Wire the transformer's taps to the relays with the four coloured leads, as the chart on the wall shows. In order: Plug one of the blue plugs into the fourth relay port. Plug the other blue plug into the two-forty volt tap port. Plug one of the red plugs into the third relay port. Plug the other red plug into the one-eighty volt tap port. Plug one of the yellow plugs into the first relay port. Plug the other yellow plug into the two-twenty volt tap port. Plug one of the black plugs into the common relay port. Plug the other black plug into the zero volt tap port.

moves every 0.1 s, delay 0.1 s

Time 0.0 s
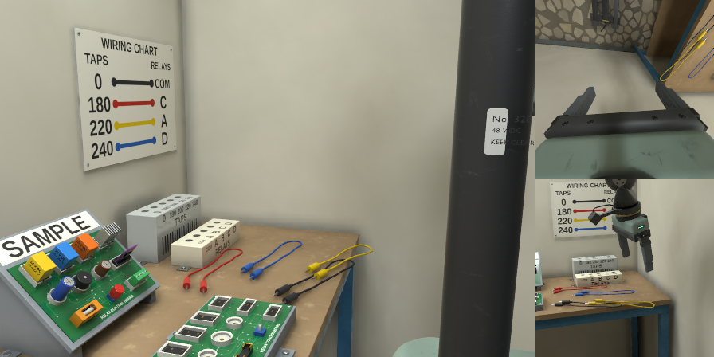C511 R608531454489596527401487507110e574443364

hold
R500500499
R499500497 B503500500
R498500495 B506500500
R497500494 B508500500
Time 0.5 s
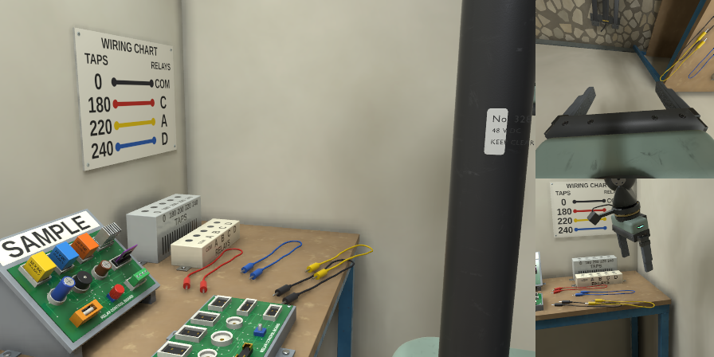C511 R608531454489596527401487507110e574443364

R497500490 B510500500
R497500488 B512500500
R496500488 B513500500
R495501487 B514500500
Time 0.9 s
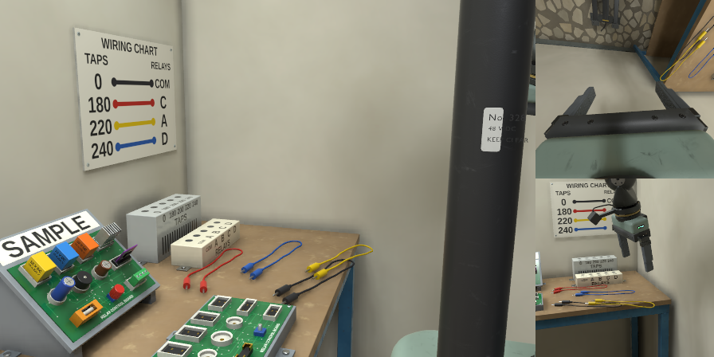C511 R608531454489596527401487507110e569444367

R496500487 B514500500
R496500486 B514500500
R495500486 B514500500
R496501488 B514500500
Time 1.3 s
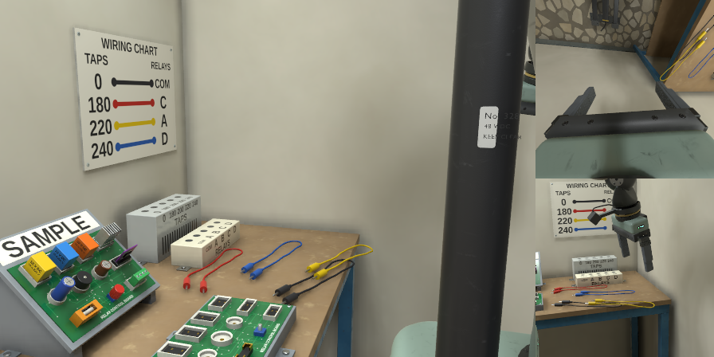C511 R608531454489596527401487507110e563446370

R497500490 B512500500
R497500490 B510500500
R498500492 B508500500
R498500495 B506500500
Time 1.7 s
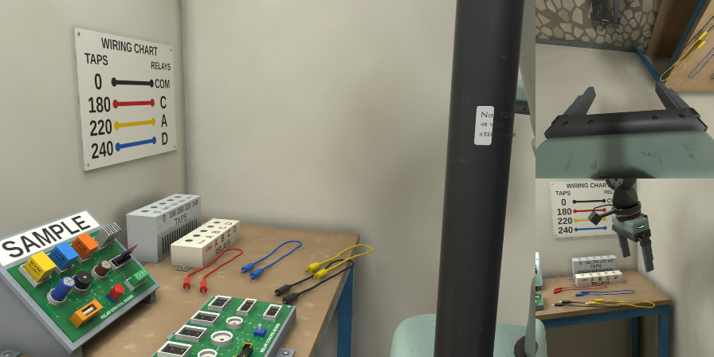C511 R608531454489596527401487507110e559447373

R499500497
hold
hold
hold
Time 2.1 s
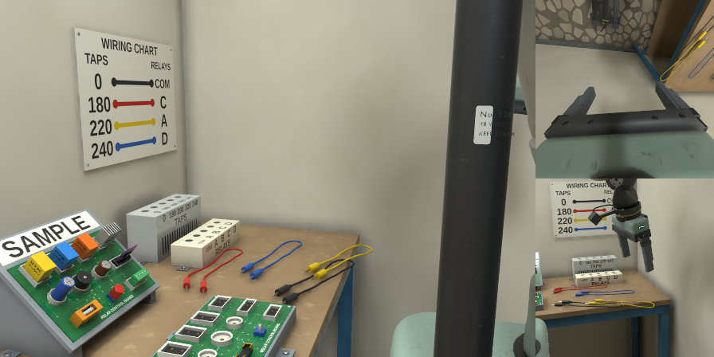C511 R608531454489596527401487507110e558448374

R491503502501498501485
R481507504502494503471
R470510506505484507500
R463512507508474511485
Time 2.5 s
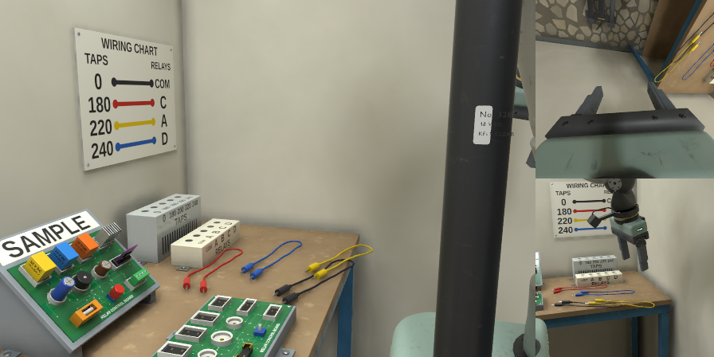C511 R602533456484595528401483499081e558447373

R462513507510469513500
R462512507511467513485
R461512508511466513500
R458513508511466512485
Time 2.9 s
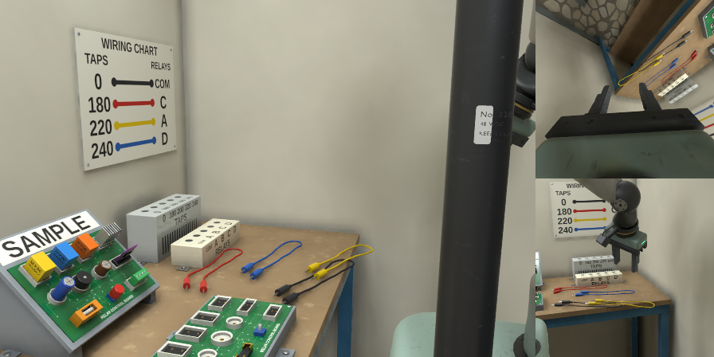C511 R585539459453584526418470451051e578443372

R455515508511466511500
R451516508511465509486e576514538
R448517509511465508500e570524549
R445518510510466506500e552531560
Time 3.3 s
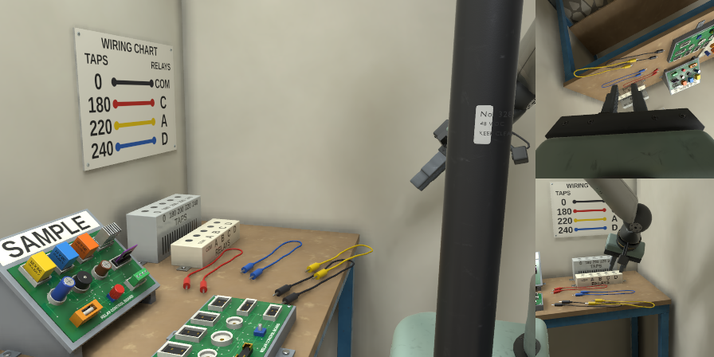C511 R565546462432573507461471413022e609445385

R443520510510467504500
R444520510509468503500
R444520510509469502500
R444520510509469501500
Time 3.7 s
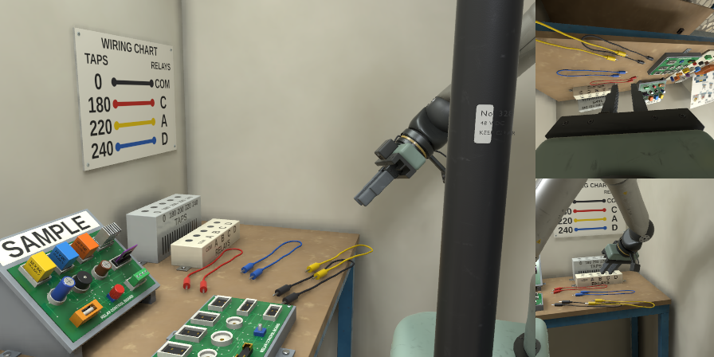C511 R539554466430569480511483402022e623459414

R445520510508468500500
R446521510507468500500e458539553
R447522509506467500500e451543548
R449522508506466500500e443546541
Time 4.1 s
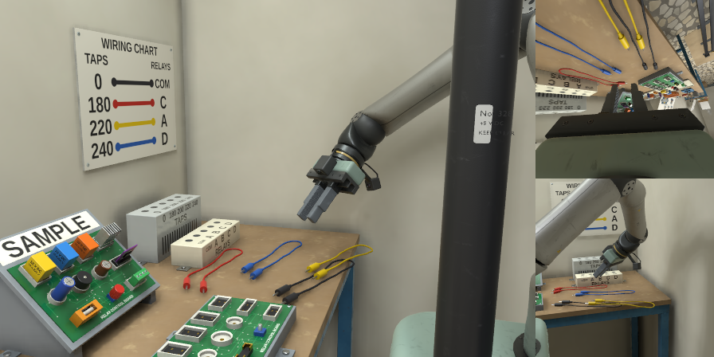C511 R515564470446572457558494418022e608476439

R451524506505468501500
R457526504504473501500
R470523501503483501500
R483518499
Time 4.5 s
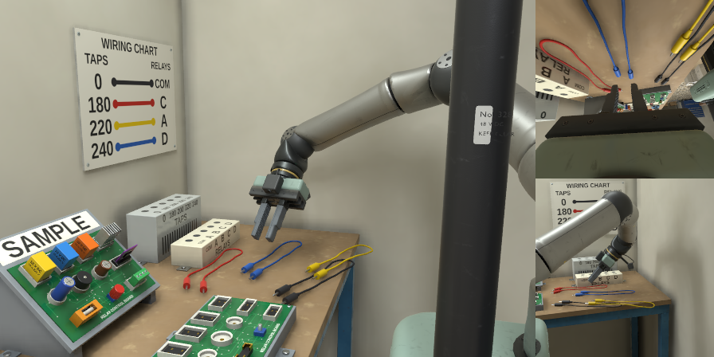C511 R495575472468575441588499452022e582496454

R494509499
R498502499500500500500
hold
hold
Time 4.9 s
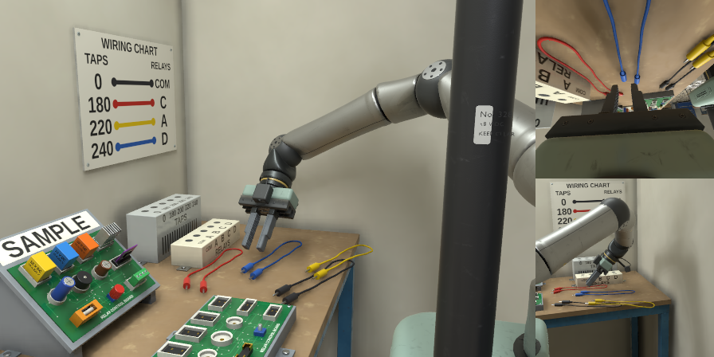C511 R492578472470575441589500454022e576501455

R499504498
R497509496500499500500
R495514494500498500500
R495516494500498500500
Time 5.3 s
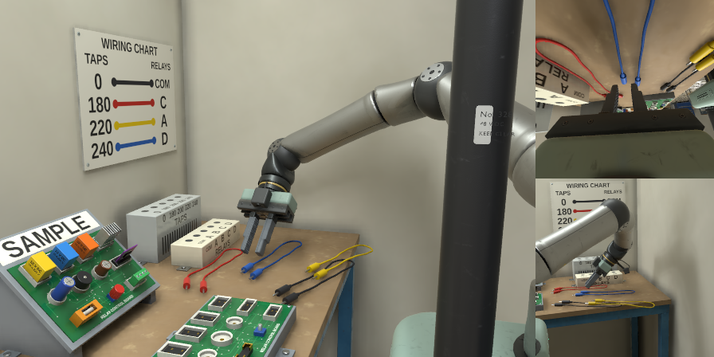C511 R491581471470575441589500455022e576502456

R497514495
R499510498500500500492
R500505499
R500501500501500500486
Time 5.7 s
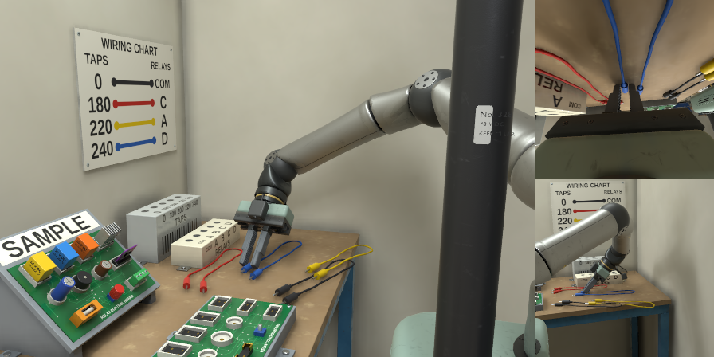C511 R490586469471575440590500456014e574505456

hold
hold
hold
R500492501
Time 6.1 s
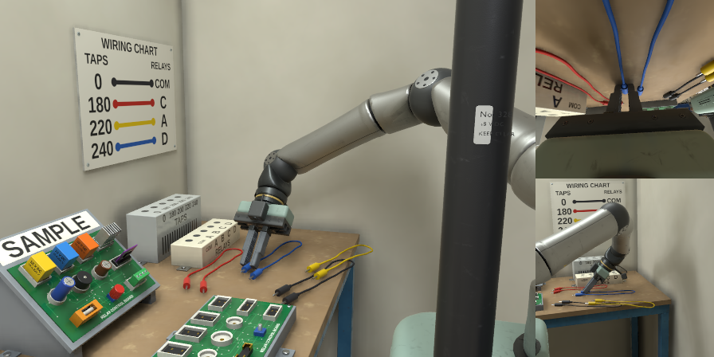C511 R490586469471575441590500456011e574505456

R499483503501500501500
R498474512506498507500e510489497
R496469522512496513500e517487497
R495472528519494517500
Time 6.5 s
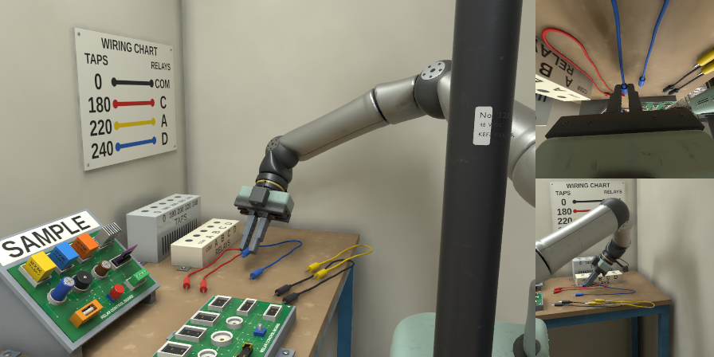C511 R489578473467577445591510459011e576501455

R493480532525491520500
R493486535529489519500
R492489536530487515500
R492489534531485512500
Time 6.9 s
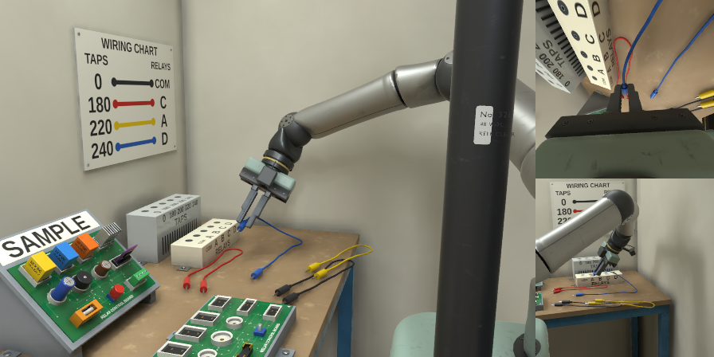C511 R486569488451582470587547484011e584496454

R492489533531484509500
R492489530531483507500
R491490528531482506500
R493491525530481505500e506503502
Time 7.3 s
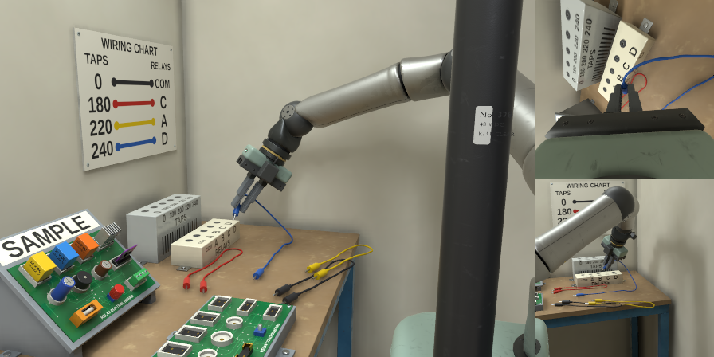C511 R482564502444582496577555532011e586494453

R493492522529480504500e507507504
R492493520529479503500
R491494518528478503500
R490497515527477504500
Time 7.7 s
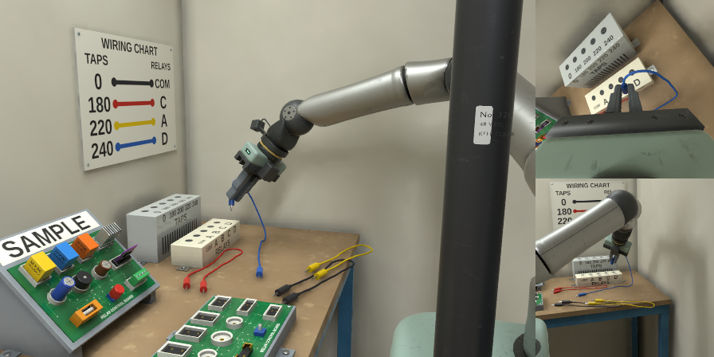C511 R478561511437577513557534575011e588496454

R488500513526477504500
R484507509522480503500
R481515505517485503500
R486517502510492502500
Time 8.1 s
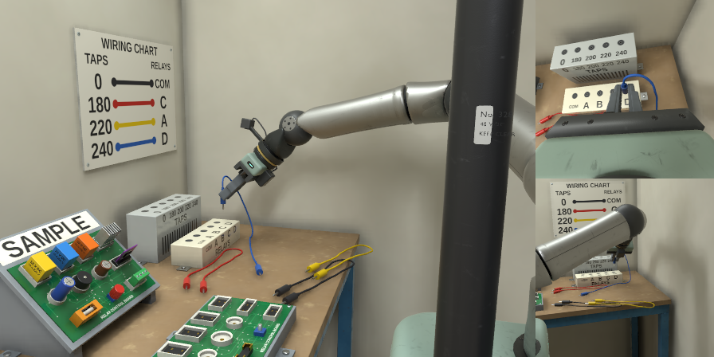C511 R472563516428568517527505596011e590506458

R495514501
R500508500
hold
hold
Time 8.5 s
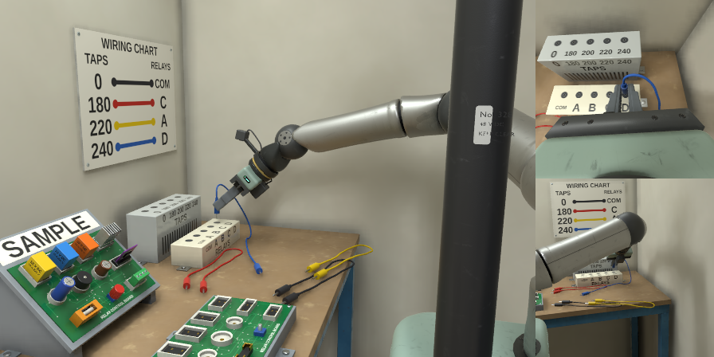C511 R470568517427566517523500597011e588511460

hold
hold
R500502500
R500505500
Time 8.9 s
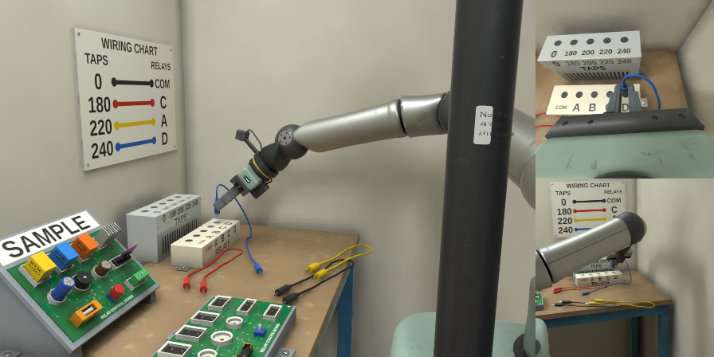C511 R470568517427566517523500597011e588511460

R500507500
R500506499
R500507499
R500509500
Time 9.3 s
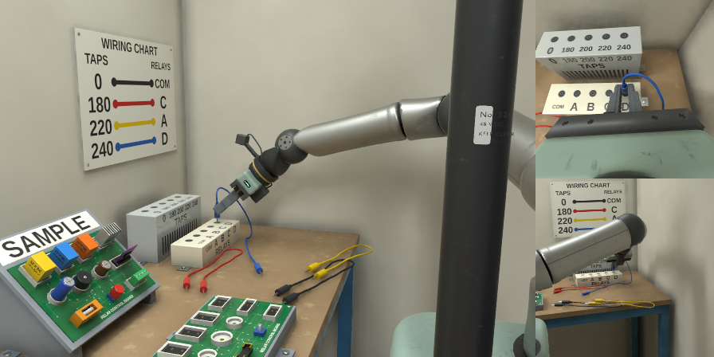C511 R470570516427566518523500597011e588512460

R501512500
R501514500
R501514500
R501516500
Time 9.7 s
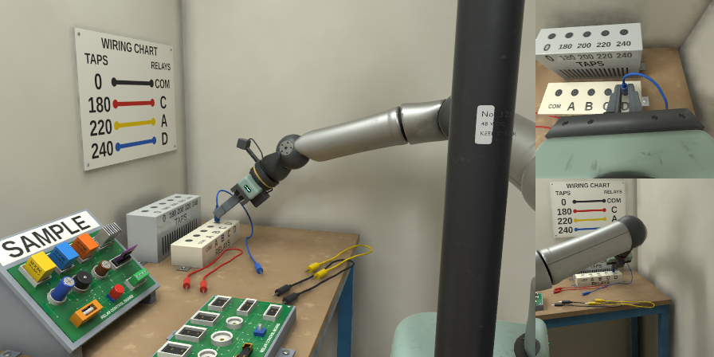C511 R470572516425564518523500597011e589514461

R501514500
R502512500
R502509500
R502505500
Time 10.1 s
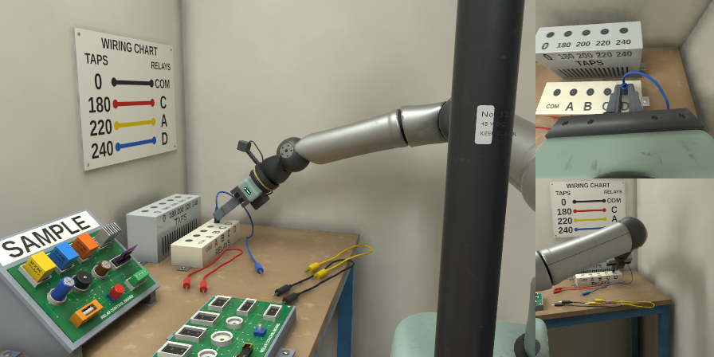C511 R470573516425564518523500597011e589515461

R501501500
R501498500
hold
hold
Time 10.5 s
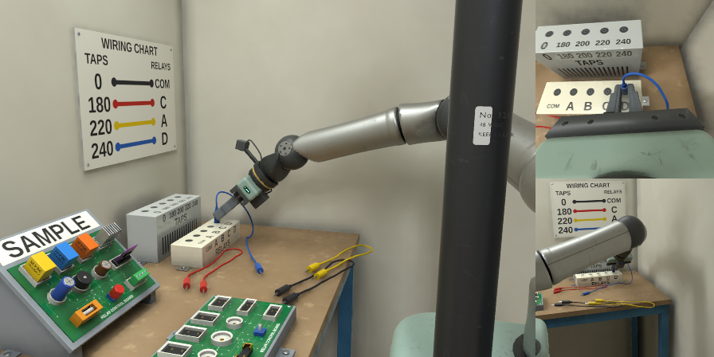C511 R470573516427566517523500597011e588514461

R501499500500500500510
R502498500500500500508
R507494498
R512489495499501500500e514492498
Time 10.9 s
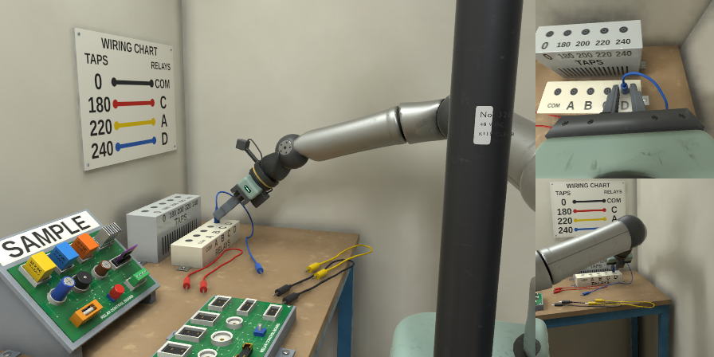C511 R470572516427566517523500597019e588513460

R518484490494506499500
R522483484488512497500
R519487480481517496500
R514494481475520495503
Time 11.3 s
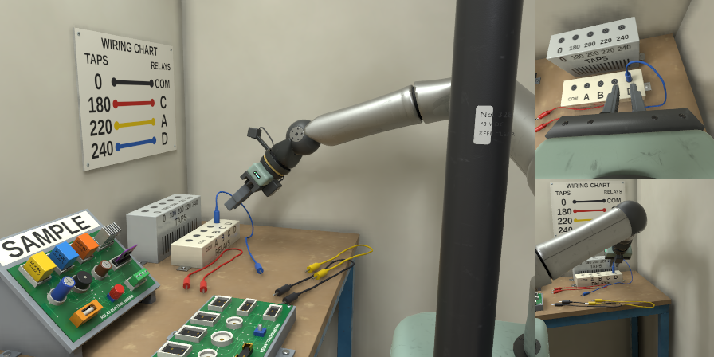C511 R479566511431570518536512593019e594503457

R511499480472519493500
R510500477470517492500
R509502476469514492500
R509504475469511491500
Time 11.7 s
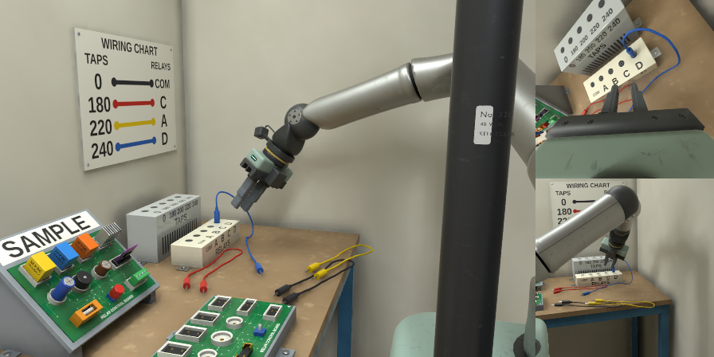C511 R484565501443582503562542566022e591493453

R509504473469509488500
R509504471468507486500e482515507
R510505471470504483500e477519507
R512507471472502480500
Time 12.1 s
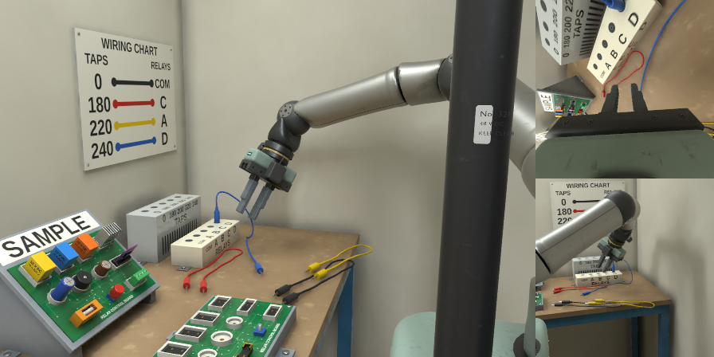C511 R488566489457585469579552533022e585496454

R510509471477500475500
R510513474482498471500
R507517478487497469500
R505519483492497470500
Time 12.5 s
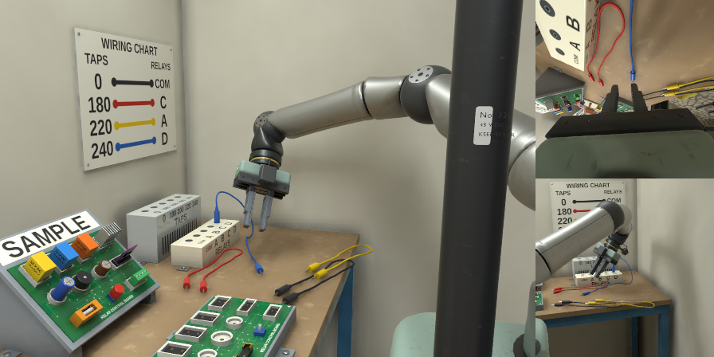C511 R493571477491581442595525519022e570504455

R503519488497497479500
R503517492499498490500
R502511496
R500504499500499499500
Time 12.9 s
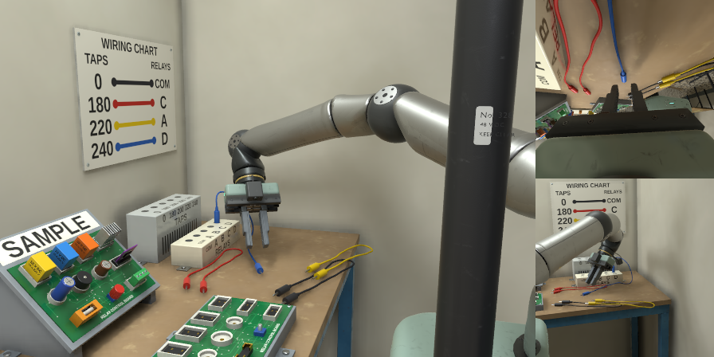C511 R495578473513578439598501521022e555511453

hold
hold
R500504496
R501509492
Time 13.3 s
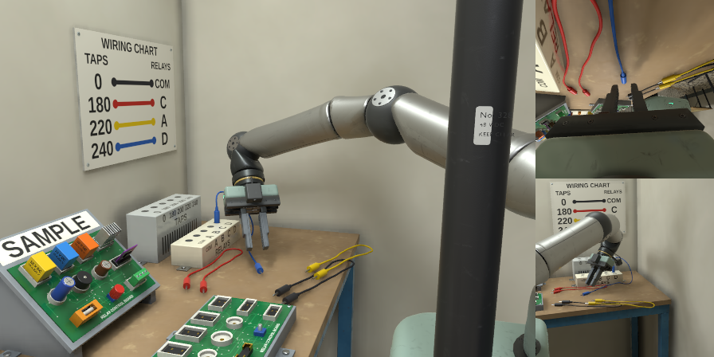C511 R494579472514578439598500522022e554512453

R501513491
R501515492e506504504
R500514494e505505503
R501510497500501500492
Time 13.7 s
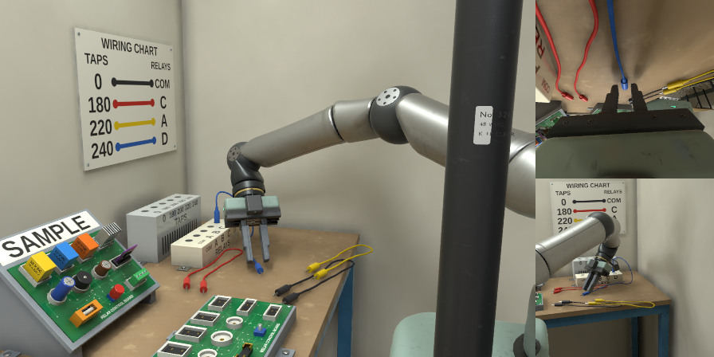C511 R495585469514578439597500522022e556512454

R500505499
hold
hold
R500500500500500500486
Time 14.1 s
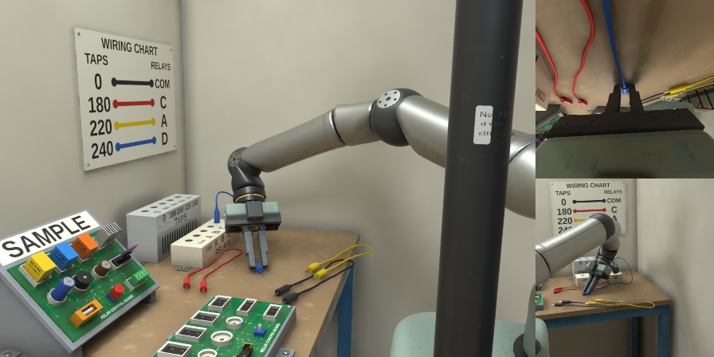C511 R495587468513578439598500521014e557513454

hold
hold
hold
R500491500
R500480501500500501500
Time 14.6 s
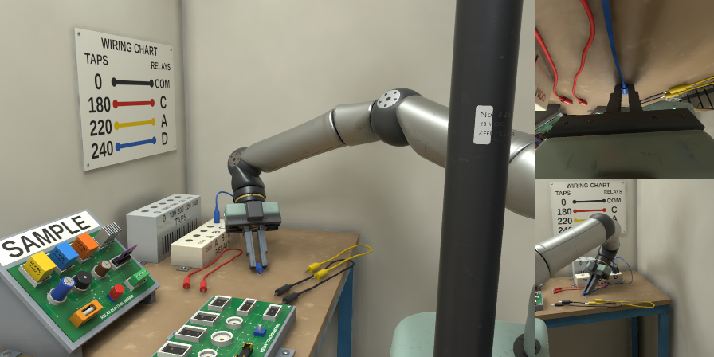C511 R495586468514578438598500521011e557513454

R498465504500502505500
R495454509500505509500
R487455522502508517500
R477463537505509524500
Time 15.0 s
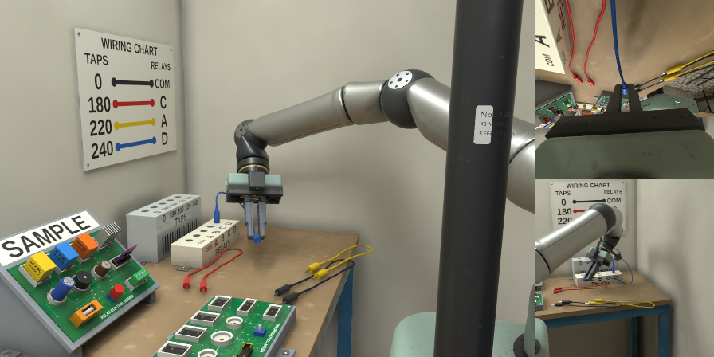C511 R493570471502579439598511516011e561505453

R470474547511506527500
R465482550518502528500
R465484549523497526500
R468485545526493524500e499504501
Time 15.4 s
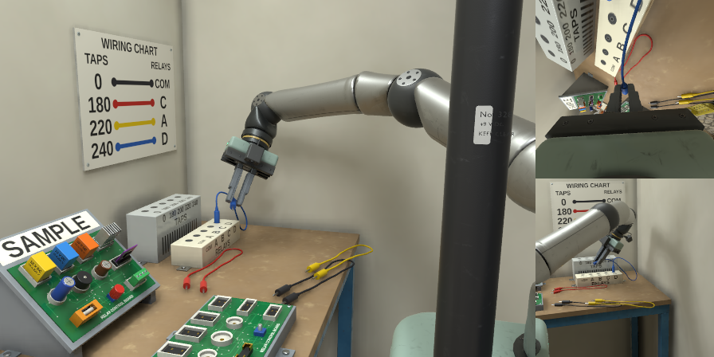C511 R480558492465583456587546517011e564505454

R469486539529490521500e500501501
R472487536531489518500
R474487531531487515500
R476488527531485513500
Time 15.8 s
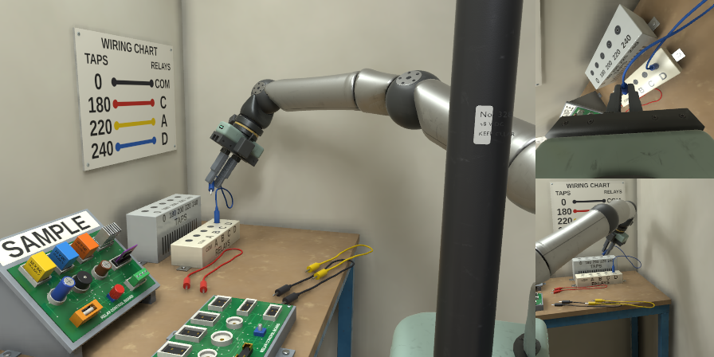C511 R467552509444582484565555552011e563506454

R477490524532485511500
R478492521532484510500
R478494518532483509500
R478499515531484507500
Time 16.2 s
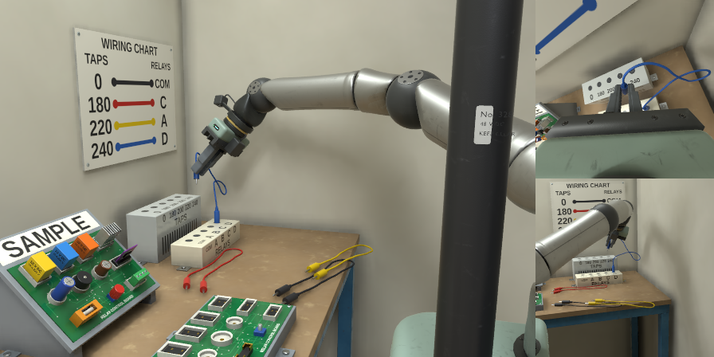C511 R457547519432573506541530586011e563506454

R475507512526487506500
R473516509519491504500
R481518505510495502500
R493514502
